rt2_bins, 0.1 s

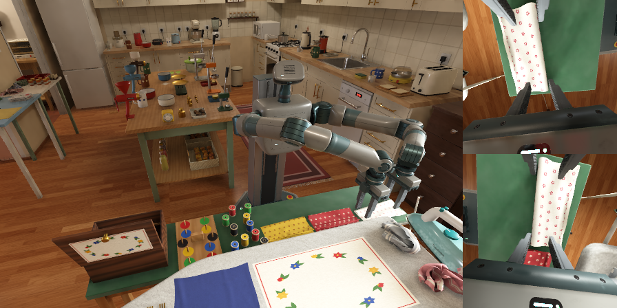R 625 127 820, 0 0 -100, 100 1 0, 48. L 618 283 819, 0 -1 -100, -100 -1 0, 48. Base. Camera 1228 -625 1633, -81 22 -54, 28 96 -3

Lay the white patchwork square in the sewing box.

0 128 128 127 128 128 128 160 128 128 127 128 128 128 160 128 128 128
